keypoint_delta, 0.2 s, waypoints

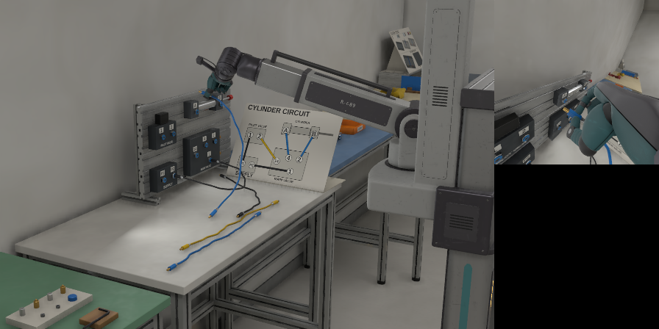R -135 442 2429, -44 86 26, 17 -21 96, 0, tips 18 37 104, 20 57 104, 7 33 70, -8 29 64, -17 31 56. Base. Camera 809, 0 27 96, 100 0 0

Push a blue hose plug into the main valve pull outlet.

R516532531512503513512501513t502516488i503484489m500500500r500500499l501500501
